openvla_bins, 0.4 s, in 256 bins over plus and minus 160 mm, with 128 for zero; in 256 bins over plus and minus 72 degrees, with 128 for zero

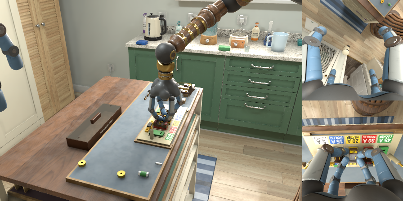R 61 67 1164, 2 89 46, -91 20 -35, 34, tips 0 -28 176, 23 11 174, 7 25 175, -20 -8 173. L -293 -24 387, 2 89 46, 49 -41 77, 195, tips 0 110 179, 110 0 179, 0 -110 179, -110 0 179. Base. Camera 664, -2 -89 -46

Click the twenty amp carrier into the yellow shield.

128 128 128 128 128 128 52 128 126 129 132 124 130 125 131 129 123 131 131 128 128 128 128 128 128 255 128 128 128 128 128 128 128 128 128 128 128 128 128 128 128
